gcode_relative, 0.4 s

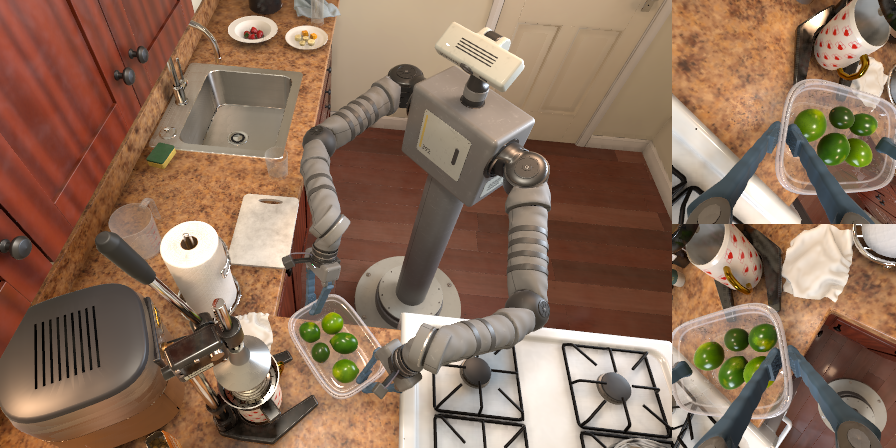R 673 135 1022, 37 23 -90, -6 -96 -27, 7. L 687 368 1022, 34 -27 -90, -5 -96 26, 7. Camera 967 568 2098, -38 -46 -80, -79 61 3

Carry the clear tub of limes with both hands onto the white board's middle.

T1 G91 G1 X-25.9 Y-74.8 Z6.2 A-0.1 B-0.3 C-2.9 S4.0
T2 G91 G1 X-14.8 Y-75.9 Z6.1 A0.0 B0.0 C-2.6 S4.3
